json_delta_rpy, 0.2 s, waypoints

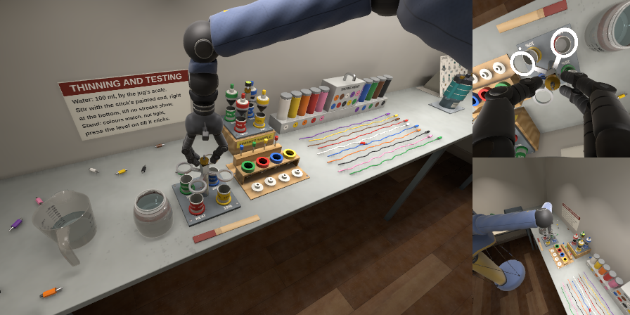R 762 -321 192, 1 -1 -100, 63 78 0, 32, tips 0 -28 177, 15 26 178, -15 27 178. Base. Camera 280 45 695, 53 -57 -63, -69 -72 7

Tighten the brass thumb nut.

{"arm": {"position": {"x": 0.5, "y": 0.1, "z": -0.7}, "rotation": {"roll": -0.4, "pitch": 0.3, "yaw": 25.0}, "thumb": {"thumb_x": 0.0, "thumb_y": 0.1, "thumb_z": 0.3}, "index": {"index_x": 0.0, "index_y": 0.2, "index_z": -0.1}, "middle": {"middle_x": 0.0, "middle_y": 0.0, "middle_z": -0.9}}, "base": {"forward": -0.2, "left": 0.6, "turn_left": 0.0}}
